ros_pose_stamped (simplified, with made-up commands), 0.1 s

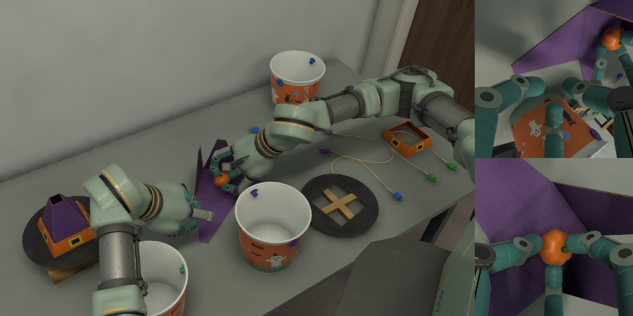R 539 -267 834, 55 9 -83, 55 -78 28, 25, tips 0 -21 146, 18 10 146, -18 10 146. L 525 -127 868, -23 -60 -77, 67 -67 32, 20, tips 0 18 147, 16 -9 147, -15 -9 146. Base. Camera 218 332 1594, 31 -63 -72, -89 -46 2
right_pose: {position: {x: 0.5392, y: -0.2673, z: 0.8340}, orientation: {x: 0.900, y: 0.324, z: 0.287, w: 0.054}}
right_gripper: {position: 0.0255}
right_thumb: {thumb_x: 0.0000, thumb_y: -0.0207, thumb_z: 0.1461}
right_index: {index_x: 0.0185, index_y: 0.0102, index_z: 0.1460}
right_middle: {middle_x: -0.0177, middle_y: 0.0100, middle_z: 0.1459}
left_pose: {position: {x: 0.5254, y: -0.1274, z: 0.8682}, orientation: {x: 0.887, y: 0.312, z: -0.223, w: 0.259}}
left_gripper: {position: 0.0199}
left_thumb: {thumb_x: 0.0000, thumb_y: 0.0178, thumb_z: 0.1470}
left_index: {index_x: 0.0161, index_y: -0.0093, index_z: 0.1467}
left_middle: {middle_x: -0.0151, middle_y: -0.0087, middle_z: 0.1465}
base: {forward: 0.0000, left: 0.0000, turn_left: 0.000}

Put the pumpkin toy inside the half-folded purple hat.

right_pose: {position: {x: 0.5472, y: -0.2661, z: 0.8282}, orientation: {x: 0.900, y: 0.324, z: 0.287, w: 0.055}}
right_gripper: {position: 0.0105}
right_thumb: {thumb_x: 0.0000, thumb_y: -0.0143, thumb_z: 0.1437}
right_index: {index_x: 0.0075, index_y: 0.0046, index_z: 0.1411}
right_middle: {middle_x: -0.0079, middle_y: 0.0052, middle_z: 0.1418}
left_pose: {position: {x: 0.5254, y: -0.1273, z: 0.8682}, orientation: {x: 0.887, y: 0.312, z: -0.223, w: 0.259}}
left_gripper: {position: 0.0205}
left_thumb: {thumb_x: 0.0000, thumb_y: 0.0179, thumb_z: 0.1470}
left_index: {index_x: 0.0157, index_y: -0.0092, index_z: 0.1466}
left_middle: {middle_x: -0.0153, middle_y: -0.0089, middle_z: 0.1466}
base: {forward: 0.0001, left: 0.0002, turn_left: 0.000}
